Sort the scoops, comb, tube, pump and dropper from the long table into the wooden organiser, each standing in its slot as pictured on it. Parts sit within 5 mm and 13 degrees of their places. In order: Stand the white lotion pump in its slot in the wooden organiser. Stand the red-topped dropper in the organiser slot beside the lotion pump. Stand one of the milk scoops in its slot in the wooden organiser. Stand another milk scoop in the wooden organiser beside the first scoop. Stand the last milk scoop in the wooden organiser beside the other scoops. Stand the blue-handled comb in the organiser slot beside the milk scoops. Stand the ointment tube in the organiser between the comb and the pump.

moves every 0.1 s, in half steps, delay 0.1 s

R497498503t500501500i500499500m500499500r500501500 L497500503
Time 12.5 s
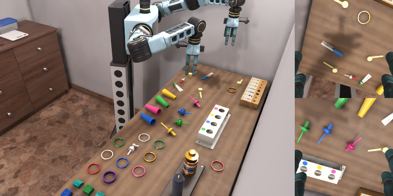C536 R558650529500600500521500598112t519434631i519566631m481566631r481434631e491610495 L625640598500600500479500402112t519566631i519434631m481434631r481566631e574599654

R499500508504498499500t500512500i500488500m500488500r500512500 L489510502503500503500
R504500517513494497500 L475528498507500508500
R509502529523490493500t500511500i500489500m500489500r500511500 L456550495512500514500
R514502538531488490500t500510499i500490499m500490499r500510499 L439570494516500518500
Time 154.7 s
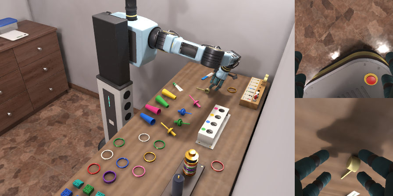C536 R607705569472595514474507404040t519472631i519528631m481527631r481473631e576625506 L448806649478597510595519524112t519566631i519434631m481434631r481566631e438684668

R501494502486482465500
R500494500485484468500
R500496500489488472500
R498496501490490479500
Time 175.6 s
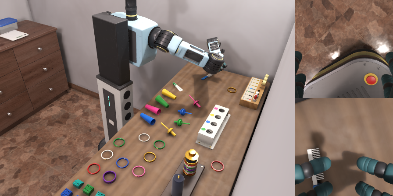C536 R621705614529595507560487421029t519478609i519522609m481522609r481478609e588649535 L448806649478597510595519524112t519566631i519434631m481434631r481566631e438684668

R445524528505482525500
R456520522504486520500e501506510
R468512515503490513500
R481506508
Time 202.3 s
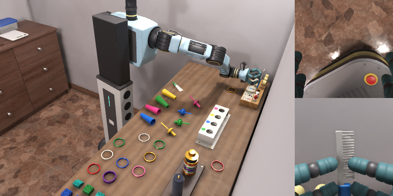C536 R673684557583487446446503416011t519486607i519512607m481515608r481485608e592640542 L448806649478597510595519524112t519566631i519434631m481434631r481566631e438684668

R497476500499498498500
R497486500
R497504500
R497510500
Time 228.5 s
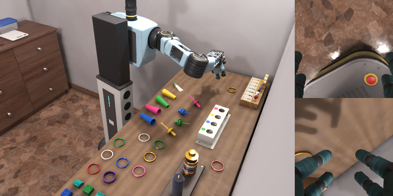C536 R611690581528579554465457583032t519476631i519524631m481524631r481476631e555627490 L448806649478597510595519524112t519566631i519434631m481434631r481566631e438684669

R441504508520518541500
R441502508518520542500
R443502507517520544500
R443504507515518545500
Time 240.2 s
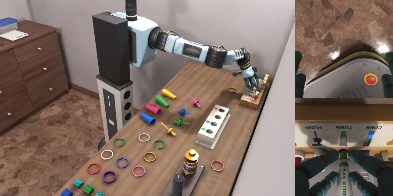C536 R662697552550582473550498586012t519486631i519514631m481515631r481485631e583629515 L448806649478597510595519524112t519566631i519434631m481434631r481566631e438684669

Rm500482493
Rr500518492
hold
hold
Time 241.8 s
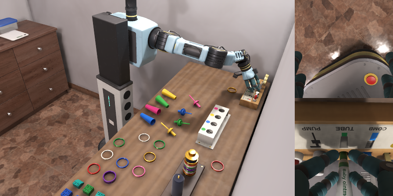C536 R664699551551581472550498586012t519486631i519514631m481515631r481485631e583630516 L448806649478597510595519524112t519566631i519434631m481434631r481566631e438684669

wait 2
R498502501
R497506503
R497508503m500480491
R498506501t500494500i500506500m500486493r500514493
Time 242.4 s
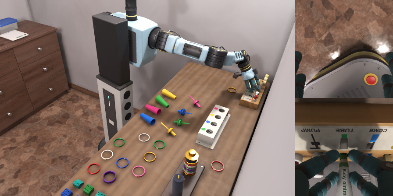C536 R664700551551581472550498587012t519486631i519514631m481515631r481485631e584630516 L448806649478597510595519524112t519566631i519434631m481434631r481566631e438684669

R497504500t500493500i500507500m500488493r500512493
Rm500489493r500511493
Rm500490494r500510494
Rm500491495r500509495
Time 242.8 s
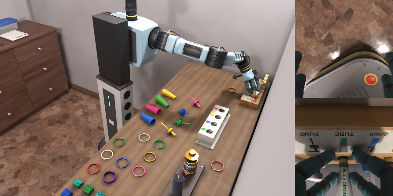C536 R664701551551581472550498587022t519481631i519519631m481515630r481485630e584631516 L448806649478597510595519524112t519566631i519434631m481434631r481566631e438684669

Rm500492496r500508496
Rm500493497
Rm500494497r500507497
Rm500495498r500506498
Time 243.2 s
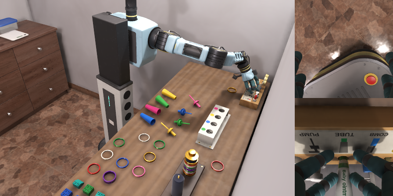C536 R664701551551581472550498587026t519479631i519521631m481516629r481484629e584631516 L448806649478597510595519524112t519566631i519434631m481434631r481566631e438684669

Rm500495499r500505499
Rm500496499r500504499
Rm500497500r500503500
Rr500502500
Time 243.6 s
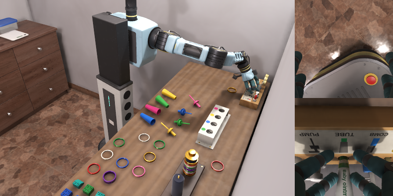C536 R664701551551581472550498587026t519479631i519521631m481516629r481484629e584631516 L448806649478597510595519524112t519566631i519434631m481434631r481566631e438684669

Rm500498500r500502500
Rm500499500r500501500
Rr500501500
Rm500500501r500500501
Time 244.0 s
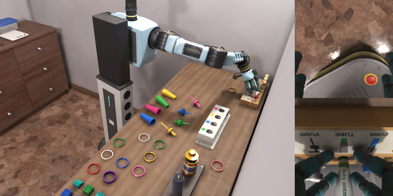C536 R664701551551581472550498587026t519479631i519521631m481517630r481483630e584631516 L448806649478597510595519524112t519566631i519434631m481434631r481566631e438684669

Rm500501500r500499500
Rm500501500r500499500
Rm500502500r500498500
Rm500503501
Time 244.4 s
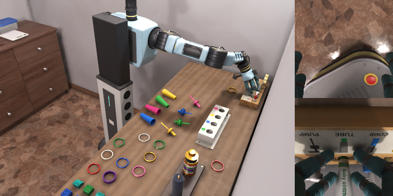C536 R664701551551581472550498587026t519479631i519521631m481518630r481482631e584631516 L448806649478597510595519524112t519566631i519434631m481434631r481566631e438684669

Rr500498501
hold
Rm500501500
R496496501
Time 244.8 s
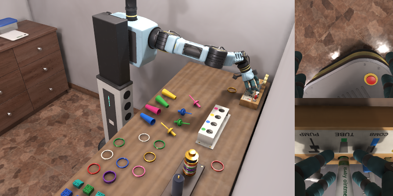C536 R664701551551581472550498587026t519479631i519521631m481520631r481480631e584631516 L448806649478597510595519524112t519566631i519434631m481434631r481566631e438684669

R491490505
R485484507
R478476511
R469472513
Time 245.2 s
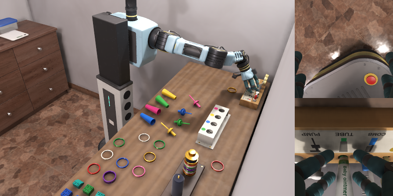C536 R662700552551581472550498587026t519479631i519521631m481521631r481479631e583630516 L448806649478597510595519524112t519566631i519434631m481434631r481566631e438684669

R456466514
R439462512
R418460509
R403458507
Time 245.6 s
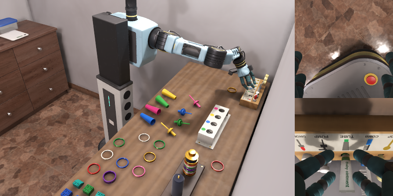C536 R655695554551581472550498587026t519479631i519521631m481521631r481479631e582628513 L448806649478597510595519524112t519566631i519434631m481434631r481566631e438684669

R393458505
R396460502
R411468500498500501500
R432476501
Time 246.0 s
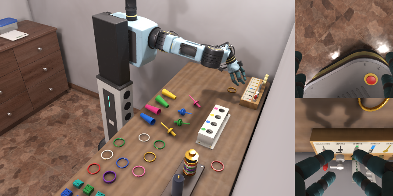C536 R639688555552581472550498587026t519479631i519521631m481521631r481479631e576625506 L448806649478597510595519524112t519566631i519434631m481434631r481566631e438684669

R459486501
R480492501
R492496499
R496498498500500500500
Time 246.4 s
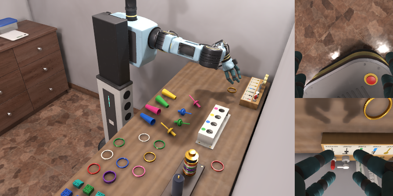C536 R632686555551581472550499587026t519479631i519521631m481521631r481479631e573623503 L448806649478597510595519524112t519566631i519434631m481434631r481566631e438684669

R497498500
hold
R518494503501498502500
R544490505504496507500
R576484509505492512500
R601478513506488516500
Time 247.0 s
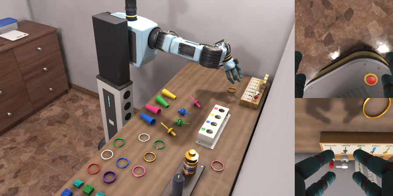C536 R635685555550582473549499587026t519479631i519521631m481521631r481479631e574623504 L448806649478597510595519524112t519566631i519434631m481434631r481566631e438684669

R618474515508486519500
R626472515510484521500
R621472515510486518500
R612474514509486516500
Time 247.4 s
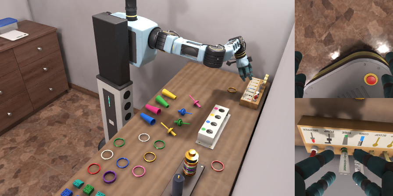C536 R653682558542588479543501590026t519479631i519521631m481521631r481479631e580626511 L448806649478597510595519524112t519566631i519434631m481434631r481566631e438684669

R598478513508488512500
R584480512506490510500e539508580
R566484509505492509500e531502573
R551486507504494507500e525496566
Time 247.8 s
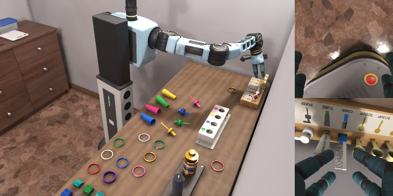C536 R670679560535593486537500593026t519479631i519521631m481521631r481479631e588629524 L448806649478597510595519524112t519566631i519434631m481434631r481566631e438684669

R532490504
hold
hold
hold
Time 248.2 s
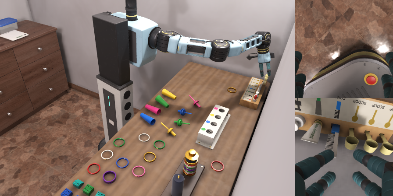C536 R677678561532594489535500594026t519479631i519521631m481521631r481479631e591629533 L448806649478597510595519524112t519566631i519434631m481434631r481566631e438684669

hold
R497504500
R497512500499498498500
R497520500
R497526500
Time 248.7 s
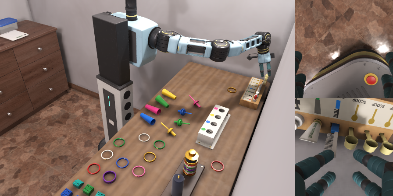C536 R677678561532594488534500594026t519479631i519521631m481521631r481479631e591629533 L448806649478597510595519524112t519566631i519434631m481434631r481566631e438684669

R497530500
R497530500
R497526500
R497520500
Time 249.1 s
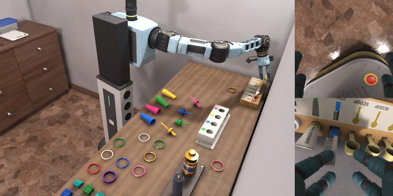C536 R677683561533594488534500594026t519479631i519521631m481521631r481479631e591630533 L448806649478597510595519524112t519566631i519434631m481434631r481566631e438684669

R494510500
R493504501
R491500502
R491498505
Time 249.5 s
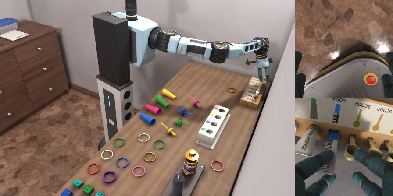C536 R677686561533594488534500594026t519479631i519521631m481521631r481479631e591631533 L448806649478597510595519524112t519566631i519434631m481434631r481566631e438684669

R490498506
R487498506
R487498506
R487496506
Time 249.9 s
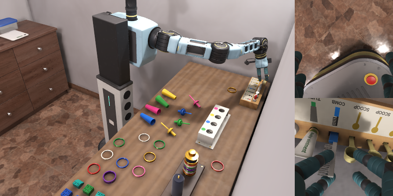C536 R676686562533594488534500594026t519479631i519521631m481521631r481479631e591631532 L448806649478597510595519524112t519566631i519434631m481434631r481566631e438684669

R488496505
R488496505
R490498503
R493498504
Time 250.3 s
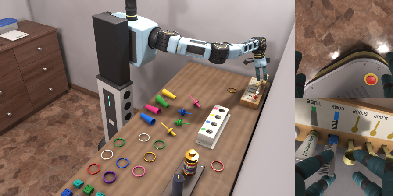C536 R674686563533594488534500594026t519479631i519521631m481521631r481479631e590631530 L448806649478597510595519524112t519566631i519434631m481434631r481566631e438684669

R497498500
R502496499
hold
hold
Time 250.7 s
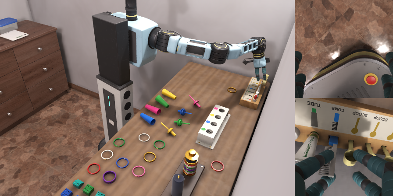C536 R674686563533594488534500594026t519479631i519521631m481521631r481479631e590631530 L448806649478597510595519524112t519566631i519434631m481434631r481566631e438684669

R499496498
hold
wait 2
R497488500
R497476500
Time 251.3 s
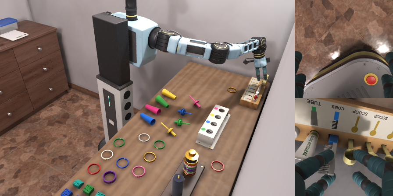C536 R675686563533594488534500594026t519479631i519521631m481521631r481479631e590631531 L448806649478597510595519524112t519566631i519434631m481434631r481566631e438684669

R499462498
R496450498
R480440499
R460434500
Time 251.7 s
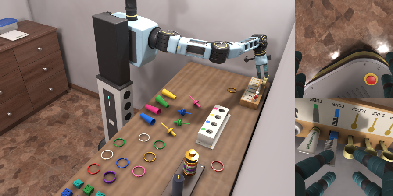C536 R675681563533594488534500594026t519479631i519521631m481521631r481479631e590630530 L448806649478597510595519524112t519566631i519434631m481434631r481566631e438684669

R439430500
R426428500
R429436500
R440450501
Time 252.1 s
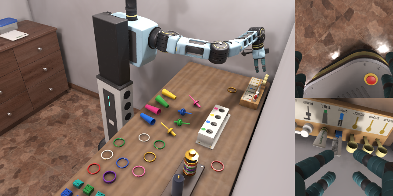C536 R667670563533594488534500594026t519479631i519521631m481521631r481479631e588627523 L448806649478597510595519524112t519566631i519434631m481434631r481566631e438684669

R462468501
hold
hold
hold
